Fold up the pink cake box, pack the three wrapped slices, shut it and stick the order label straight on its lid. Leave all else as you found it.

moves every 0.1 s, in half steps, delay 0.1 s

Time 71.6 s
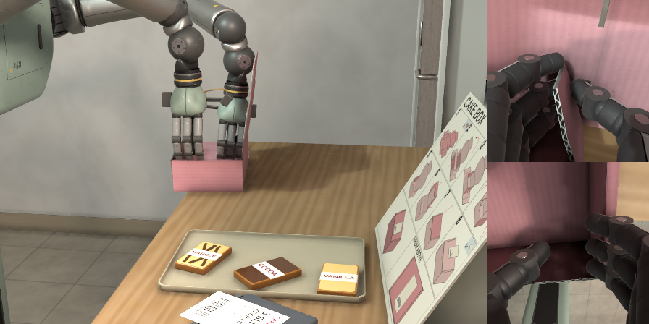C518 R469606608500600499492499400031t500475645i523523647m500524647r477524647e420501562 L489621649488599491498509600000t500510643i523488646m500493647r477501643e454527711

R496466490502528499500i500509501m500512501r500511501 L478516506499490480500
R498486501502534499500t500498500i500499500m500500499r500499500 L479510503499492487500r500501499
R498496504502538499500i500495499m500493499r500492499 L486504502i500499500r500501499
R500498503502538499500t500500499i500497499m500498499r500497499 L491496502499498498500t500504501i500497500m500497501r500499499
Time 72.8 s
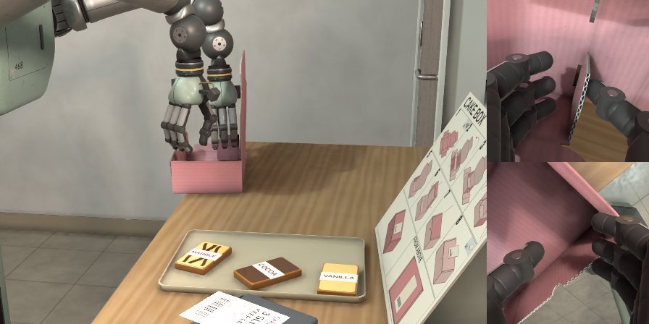C518 R471600608499600500425500434042t500469645i523529647m500529646r477529647e420503559 L486610650504599489492511599026t500525645i523478647m500481647r477483646e451518721

R498500504500538500500m500502500 L498466501t500505500i500494500m500494500r500493500e495480497
R500500503500538500500t500498500i500502500m500502500r500502500e505502509 L500470506t500503500i500497500m500497500r500496500e492476497
R500500503500538500500t500498500e501490513 L499478511502502499500t500506500i500494500m500495500r500494500e493482501
R500498503500538500500t500498500i500502500m500502500r500502500 L500486518t500503500i500497500m500497500r500497500e495490507
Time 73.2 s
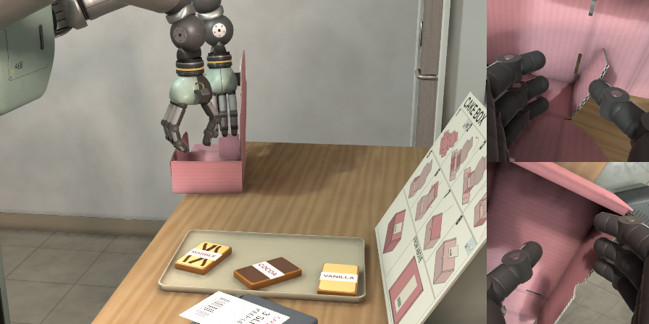C518 R471600608500600500409500459045t500468645i523531647m500531647r477531647e420504559 L486603650504599489492511599036t500528645i523472647m500475647r477475647e450513722

R500498503500538500500t500498500 L503494524503502497500t500506500i500494500m500494500r500494500
R501498504502538499500t500498500i500502500m500502500r500502500 L502498527503504497500t500503500i500497500m500497500r500497500
R501498504500538497500 L502500527503504497500t500506500i500494500m500495500r500495500
R501500504500538500500t500498500i500502500e505500509 L502498527503504497500t500503500i500497500m500497500r500497500
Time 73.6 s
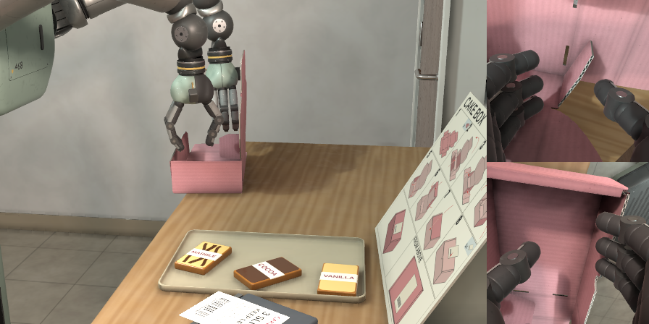C518 R471599609500600500401500487049t500466645i523532647m500533646r477533647e420504560 L487601655506599491494510599046t500533645i523467647m500470647r477470647e448511725

R502500506500536500500m500501500r500501500e502488517 L502498527503504497500t500506500i500494500m500494500r500494500
R504500505500536497500 L502498527t500503500i500497500m500497500r500497500
R504500505502538499500 L502500527503502497500t500506500i500495500m500495500r500495500
R507500505502538499500 L504498526502504496500t500504500i500497500m500497500r500497500
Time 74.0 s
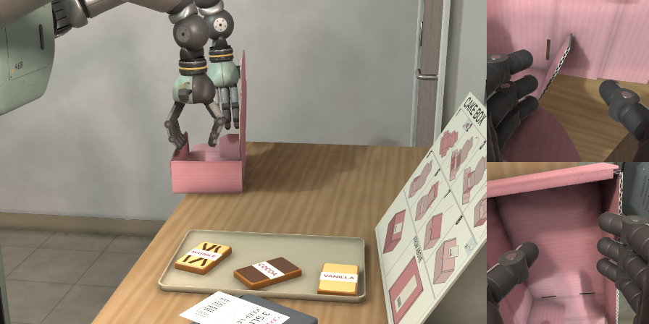C518 R472600610501600500401501515051t500465645i523534647m500534646r477534646e421503562 L488601661507599492497508600055t500538645i523462647m500465647r477465647e447510729

R507502505502538499500 L504498526502504496500t500506500i500494500m500494500r500494500
R505502506502538499500e508508509 L502498527503504497500t500503500i500497500m500497500r500497500
R507502508502538499500e506506510 L502498527503504497500t500506500i500495500m500495500r500495500
R508502506500538497500e506502513 L502496527503504497500t500504500i500497500
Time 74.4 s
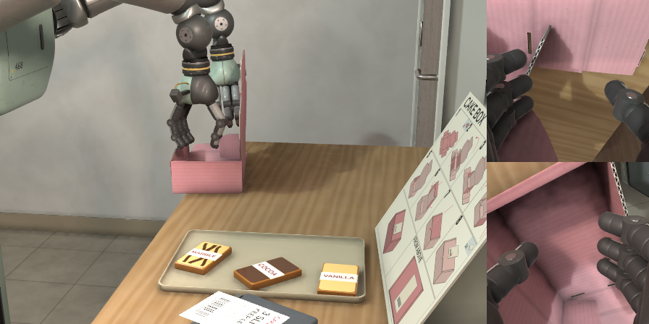C518 R474600611501600501410501543051t500464645i523534647m500534646r477534646e422506562 L489601667509599494500506600065t500543645i523457647m500461647r477461647e446510733

R507502505500538497500e506506510 L502498527503502497500t500506500i500494500m500494500r500494500
R507500505502538499500e508510509 L502498527503502497500t500503500i500497500m500497500r500497500
R507502505502538499500e508506512 L501498526503504497500t500506500i500494500m500495500r500495500
R508502506502538499500e504496517 L502496527503504497500t500504500i500497500
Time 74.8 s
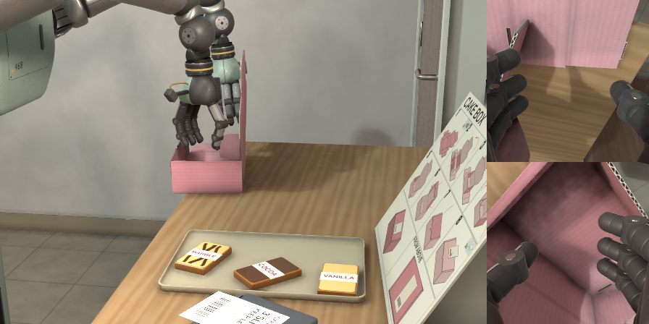C518 R477601613502600501426501568051t500464645i523534647m500534646r477534646e423506564 L490601673511599496502504600074t500548645i523452647m500456647r477456647e444510736

R508502506502538499500e505500514 L502498527503504497500t500507500i500494500m500494500r500494500
R507500508500538497500 L502498527502504496500t500503500i500497500m500497500r500497500
R507500508500536497500 L504498526t500505500i500495500m500495500r500495500
R507502505502538499500 L503498524503502497500t500503500i500498500m500498500r500498500
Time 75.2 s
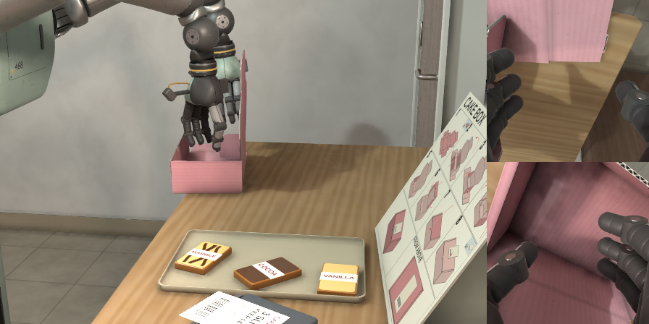C518 R479601614503600500449501586051t500464645i523534647m500534646r477534646e424506566 L492601679513599497506502600085t500553645i523447647m500451647r477451647e443509741

R508502503502538499500 L503500524503504497500t500506500i500495500m500495500r500495500
R507502505502538499500e506506513 L501504523503504497500t500503500i500498500m500498500r500498500
R507502505502538499500e505502514 L500512518t500505500i500495500m500495500r500495500
R508500506502538496500 L499522511t500503500i500498500m500497500r500497500
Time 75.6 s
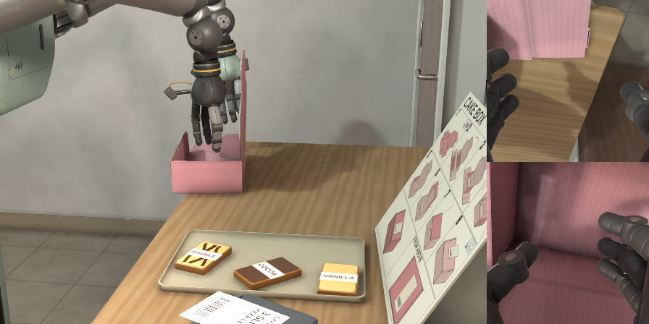C518 R481602616504600500476501597051t500464645i523534647m500534646r477534646e425508568 L493601685515599498508501600093t500557645i523443647m500447647r477447647e441510744

R508502506500536497500e505506512 L498532504t500505500i500495500m500494500r500494500
R505514503502534499500e506502519 L500540500502502499500t500503500i500497500m500497500r500497500
R504544502502522499500e511518512 L500542500t500505499i500495499m500495499r500495499
R500572500502510499500 L497544500m500498499r500498499
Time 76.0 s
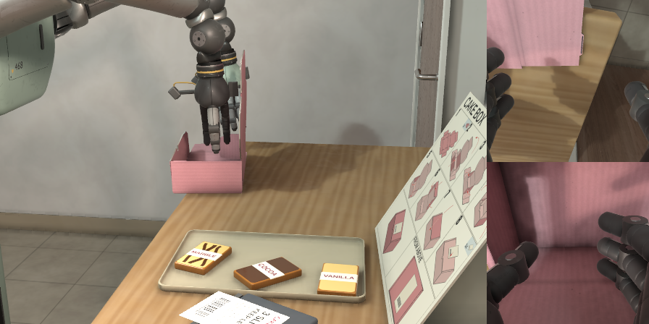C518 R483604617505600499503500600051t500464645i523534647m500534646r477534646e426509571 L493608687515599499509500600102t500561645i523439647m500442647r477442647e442513745

R499578498500504500500 L497544497t500506500i500494500m500495500r500495500
R499568498 L497540497t500508500i500492500m500492500r500492500
R499546498501500502500 L499520498t500507501i500492500m500490500r500490500
R499530498501500507500 Lt500508500i500495500m500491500r500490500
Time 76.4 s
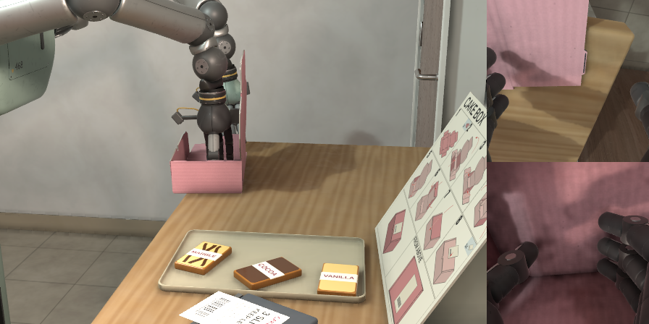C518 R484619617504600499509501600051t500464645i523534647m500534646r477534646e429518572 L493618686515599499509500600114t500568645i523431647m500436647r477436647e444518744

R499522496501500520500 Lm500494500r500494500
R500522497500500527500 Li500499500
R497522497499500520500
hold
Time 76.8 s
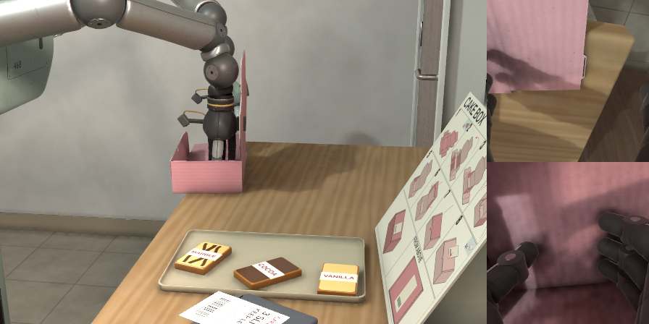C518 R484621618493600501509499600051t500464645i523534647m500533646r477534645e432521578 L493618687516599499509500600126t500575645i523426646m500426647r477426646e444519744

Rm500502501r500502503
Rm500503501
Rt500501501r500502504
hold
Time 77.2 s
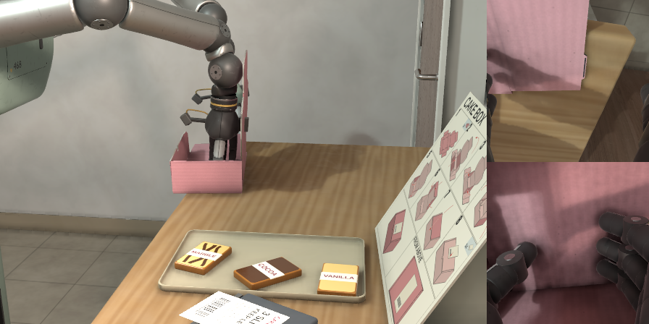C518 R484621618491600502509499600052t500463645i523534647m500533646r477533645e432522579 L493618687516599499509500600126t500576645i523426646m500426647r477426646e444519744

Rt500502501m500503501r500502504 L502500499
Rt500502500r500503504 L504500499
Le500494494
hold
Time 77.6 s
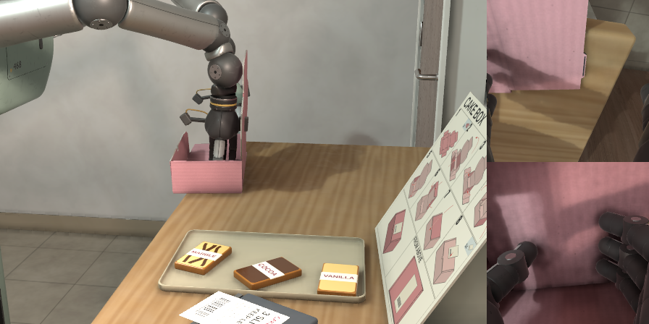C518 R484621618492600502509498600054t500463645i523534647m500535647r477533646e432522578 L493619687516599499509500600126t500576645i523426646m500426647r477426646e444519744

Rm500501500r500504504
Rm500500499 L502498499
Rm500499500r500505504 L499498493500498500500
Rm500499500 L491498471500494500500
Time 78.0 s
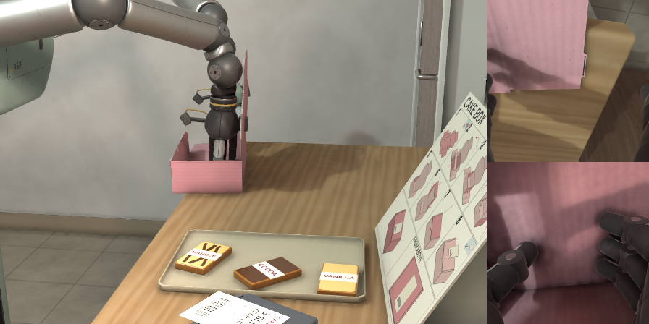C518 R484621618492600503509498600053t500464645i523534647m500535647r477532646e432522578 L493619687516599499509500600126t500576645i523426646m500426647r477426646e444518743

Rm500499500 L482498452500492500500
Rr500507504 L472496447500492494500
L465496451501496492500
Rr500508504 L466496452499500490500
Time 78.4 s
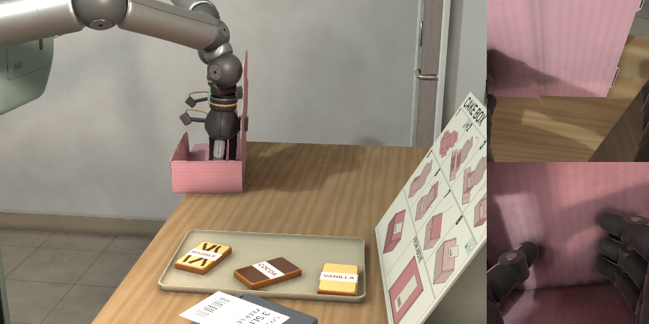C518 R484621618492600503508497600052t500465645i523534647m500534647r477532646e431522577 L489618677518598500503500600126t500576645i523426646m500426647r477426646e446518739

Rr500508503 L474498451499500490500
Rt500499500 L484498448499500490500e511492458
L494498444
Rr500509503 L509500447500500497500
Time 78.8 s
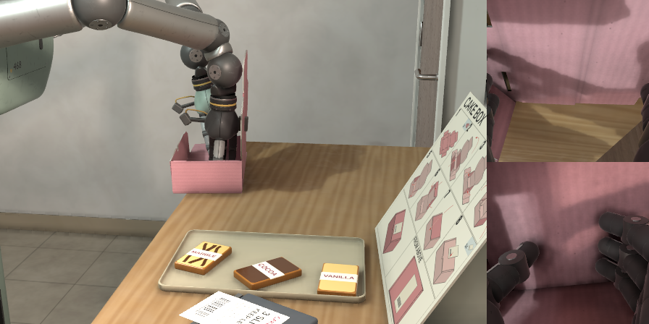C518 R484621618492600503509497600052t500465645i523534647m500534647r477532646e431522577 L484617667525597499503500600126t500576645i523426646m500426647r477428647e448517732

Rr500509503 L522504455r500497499
Rr500509503 L529504472
L528502486r500497499
Rr500509503 L516500497
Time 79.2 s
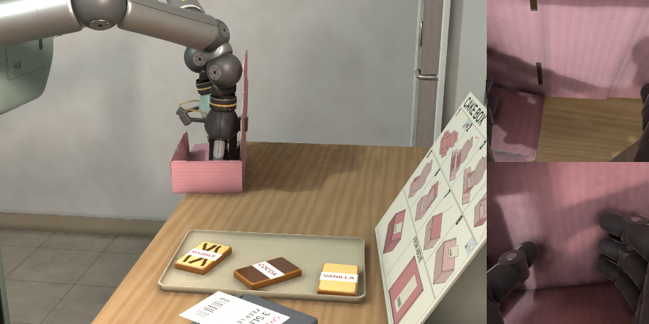C518 R484621617492600503509497600052t500465645i523534647m500534647r477534646e431522577 L488618659526597499503500600126t500576645i523426646m500426647r477427647e451517723

Lr500498499
hold
Rr500510503 L494500500500498503500r500498499
Rt500499500 L467498505501498507500
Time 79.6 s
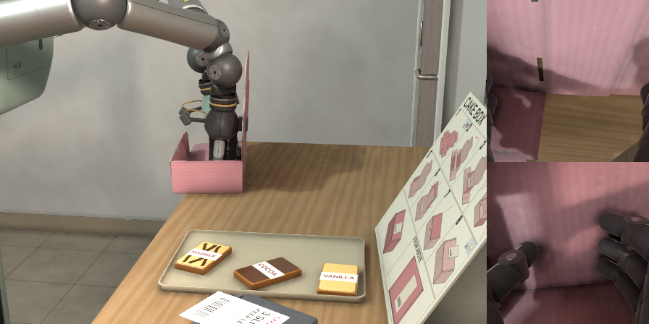C518 R484621617492600503509497600052t500465645i523534647m500534647r477534646e431522577 L489618658526597499504500600126t500576645i523426646m500426647r477426647e451518722

L438500509501500513500e495490512
L428500512500500516500e494492518
Rt500498500 L437500523500500516500r500501500
Rr500510503 L462500554501500513500
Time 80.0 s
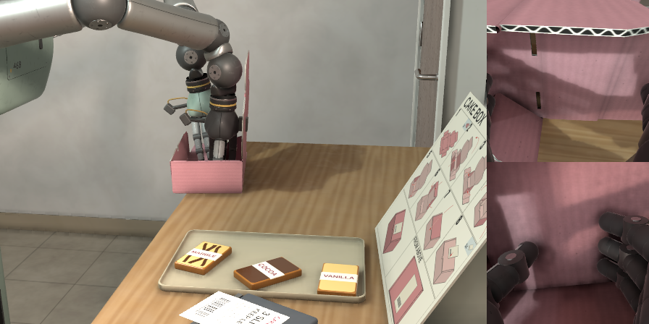C518 R484621617492600503509497600052t500464645i523534647m500534647r477534646e431522577 L476618660517599499504500600126t500576645i523426646m500426647r477425646e450516725

L484500585501498510500r500501501
L494500600501500507500
L497500600501500507500e464502584
L497500600501500507500e459502581
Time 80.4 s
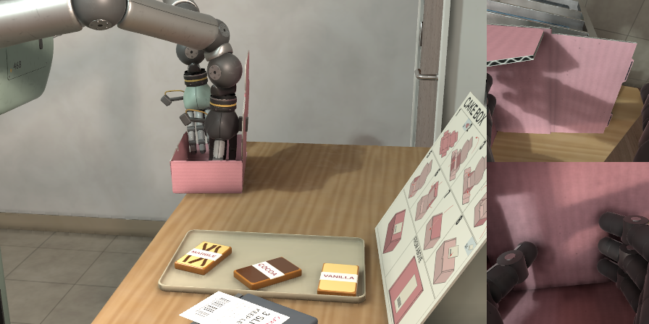C518 R484621617492600503509497600053t500463645i523534647m500534647r477534646e432522577 L472618679510599500503500600126t500576645i523426646m500426647r477425647e446517741

L497500588500500506500e461508571
Rt500500499 L498500549e478504538
Rr500511503 L501500513501500502500
Rt500501500
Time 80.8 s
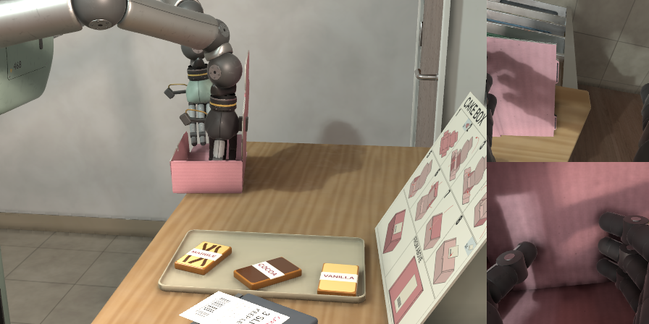C518 R484621618492600503509498600053t500463645i523534647m500534647r477533646e432522577 L472617694507600499504501600126t500576645i523426646m500426647r477426647e438518755

hold
hold
hold
L501500502
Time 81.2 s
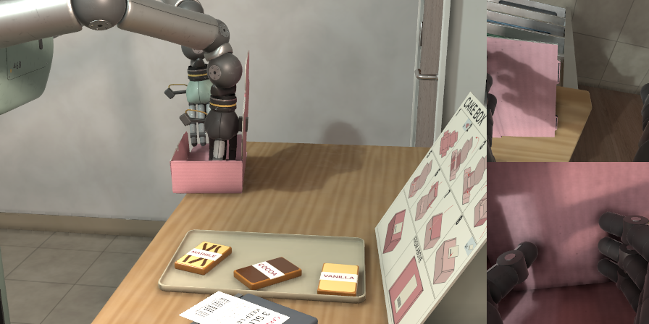C518 R484621617492600503509497600053t500464645i523534647m500534647r477534646e431522577 L472618694507600500504500600126t500576645i523426646m500426647r477426647e438518755

hold
Rr500511504 L500500500
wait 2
L453504501
Rr500512503 L409508502
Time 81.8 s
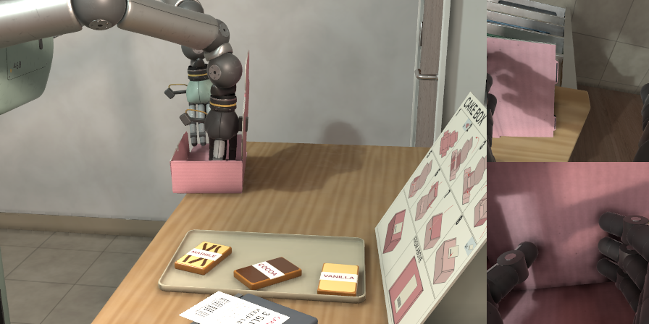C518 R484621617492600503509497600053t500464645i523534647m500534647r477534646e432522577 L472618694507600500503500600126t500576645i523426646m500426647r477426647e438518755

L404508496
L426506482
Rr500513503 L463504466e518492471
L504502456
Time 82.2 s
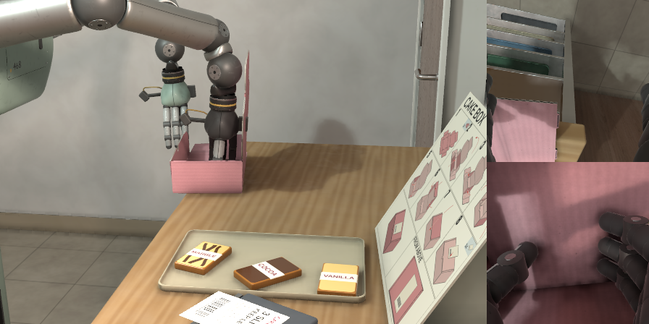C518 R484621617492600503509498600053t500464645i523534647m500534647r477534646e432522577 L453619693508600499503500600126t500576645i523426646m500426647r477426647e436520759

L538500464
L555498478
L562498483
L561498479
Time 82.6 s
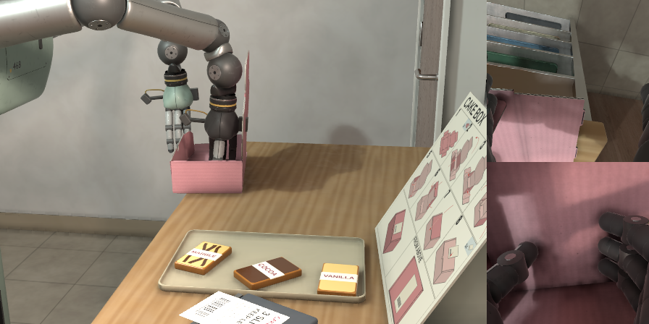C518 R484621617492600503509497600053t500464645i523534647m500534647r477535646e431522577 L459619686507600500504500600126t500576645i523426646m500426647r477426647e440518751

L557496471e518492460
L554494464r500500499
Rr500512504 L547492456
L539494450
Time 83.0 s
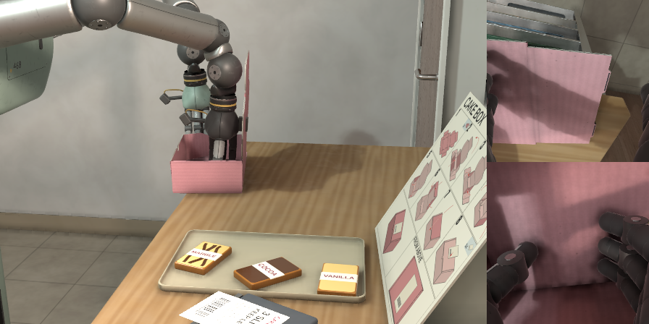C518 R484621617492600503509497600053t500464645i523534647m500534647r477534646e431522577 L471618680507600500504500600126t500576645i523426646m500426647r477427647e444517743

L529494445r500497499
L517496440r500498500
Rr500513503 L501498438r500499500
L485502444
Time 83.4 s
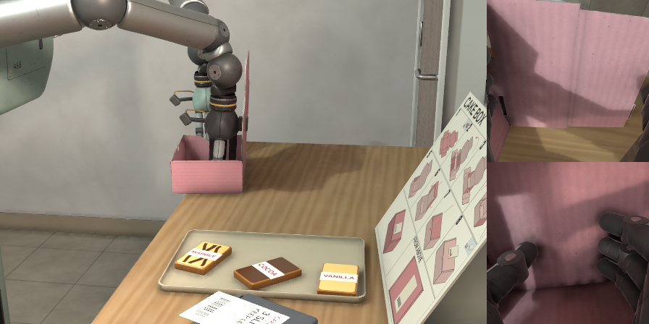C518 R484621617492600503509497600053t500464645i523534647m500534647r477534647e431522577 L478617669507600500504500600126t500576645i523428647m500426647r477426646e449517731

L475504459i500497499
Rr500513503 L469504477e503496482
L479502491i500497499
R494526500
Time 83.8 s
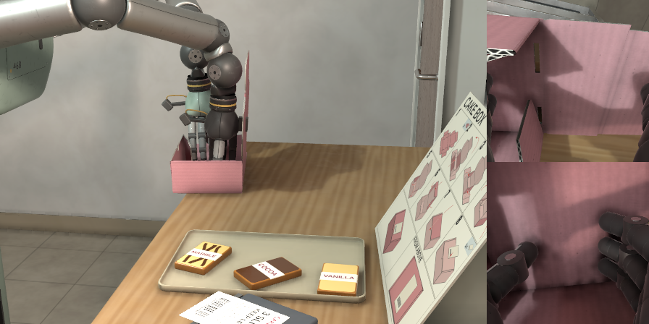C518 R484621617492600504509497600053t500464645i523534647m500534647r477535647e431522577 L473618659507600500503500600126t500576645i523427647m500426647r477426647e451517724

hold
L506498500
L527480498
L547458496
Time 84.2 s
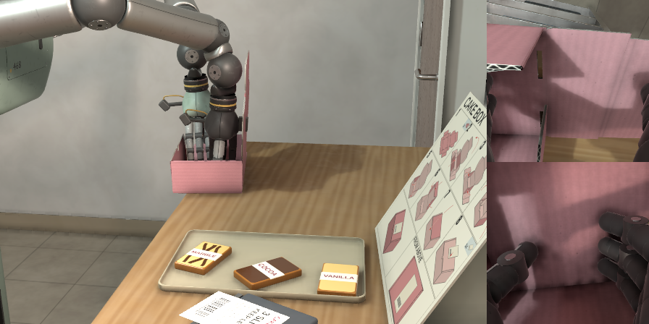C518 R484621617492600503509497600053t500464645i523534647m500534647r477534647e431522577 L473618659507600500503500600126t500576645i523425646m500426647r477426647e450517724

L538432504e485452495
L517418517t500498500i500501500m500501500r500502500e474434507
L493428541t500496502i500502501r500502501e471448536
L481450564t500492503i500505502m500504501r500504501e470470563
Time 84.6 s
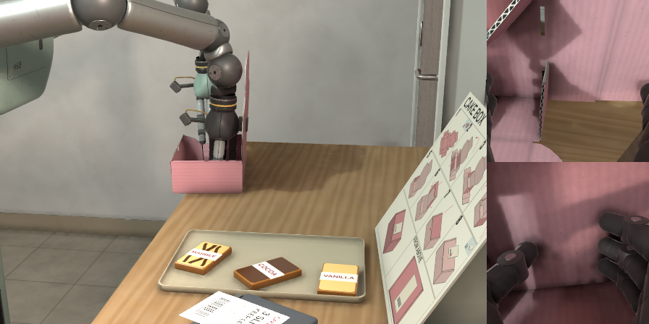C518 R484621617492600504509497600053t500464645i523534647m500534647r477534646e431522577 L480604660507600500504500600126t500575645i523425646m500427647r477426647e447508724

L474474586t500499500i500502500m500501500r500501500e467488581
L471490597500500500500t500498499i500504500m500503500r500504500e464500592
L471500586499506498500i500503499m500503499r500503499e463508588
L476506566498512494500t500498498i500503499m500503499r500503499e463512577
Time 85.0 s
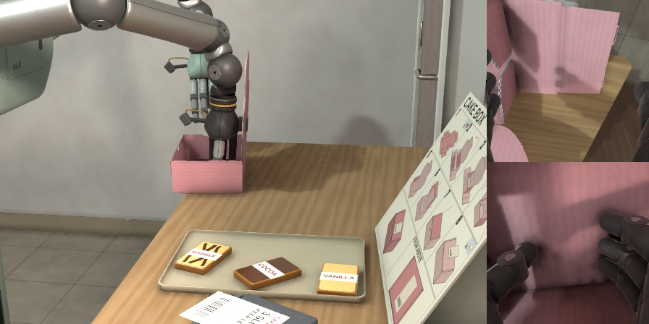C518 R484621617492600504509497600053t500464645i523534647m500534647r477534646e431522577 L474597677508600499504500600124t500571646i523430647m500429647r477430647e440504741

Rr500513503 L482512540495520488500t500497499i500504499m500503499r500504499
L487516522493528485500i500504500m500504500r500504500
L489520512491532484500t500497500i500504500m500505500r500504500
L489520512491532484500t500497500i500505500m500505500r500504500
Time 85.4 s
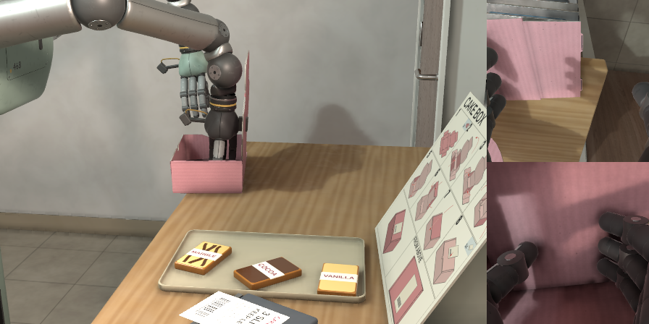C518 R484621617492600503509497600053t500464645i523534647m500534647r477534646e431522577 L470599687515599493519504598116t500568645i523435646m500434647r477435646e432507757

L488520513491532484500t500497500m500504500r500504500
L489520512490532482500t500497500i500504500m500504500r500504500
L489520512490532482500t500497500i500503500m500504500r500503500
Rr500514503 L489518512491532484500t500496500i500504500m500504500r500504500
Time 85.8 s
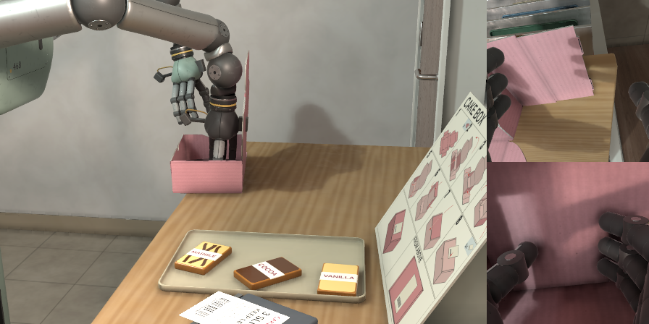C518 R484621617492600503509497600053t500464645i523534647m500534647r477534646e431522577 L467603690525595481543506590107t500564645i523440646m500440647r477440646e424515769

L488518511490532485500t500496500i500504500m500504500r500504500
L488520511488532484500t500496500i500505500m500504500r500505500
L489520512490532482500t500497500m500504500
L489520512490532482500t500497499i500504500m500504500r500504500
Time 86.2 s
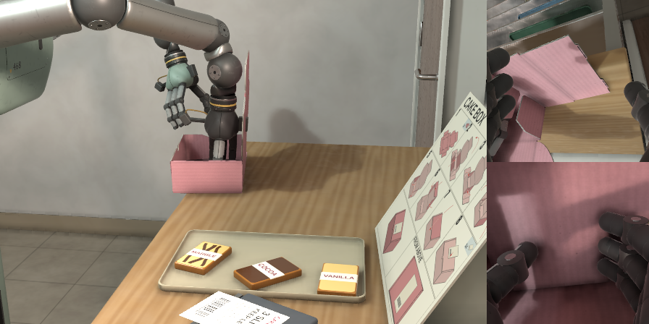C518 R484621617492600503509497600053t500464645i523534647m500534647r477534646e431522577 L465607693531589467564506577098t500560645i523445646m500445646r477445646e413526781

L488520511488532484500t500496499i500504500m500504500r500504500
L488520511490532482500t500496500i500505500m500504500r500505500
L491520511490532482500t500496500m500504500
L491520511490532482500t500496500i500504500m500504500r500504500
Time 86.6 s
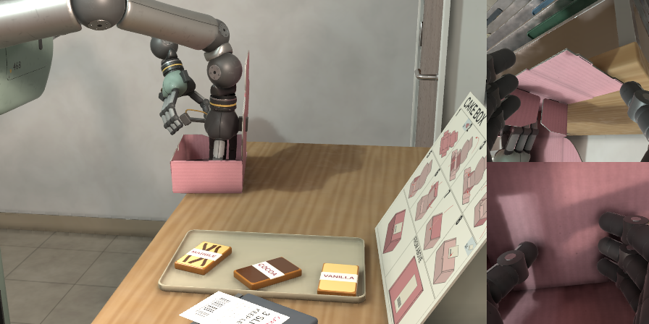C518 R484621617492600503509497600053t500464645i523534647m500534647r477534646e431522577 L462611695533582453580501560089t500556645i523449646m500449646r477449646e399537789

L491518511490532482500t500496500i500504500m500504500r500504500
L489518512488532484500t500495500i500505500m500505500r500505500
L489520512488532484500t500495500
L491520511490532482500t500495500i500504500m500504500r500504500
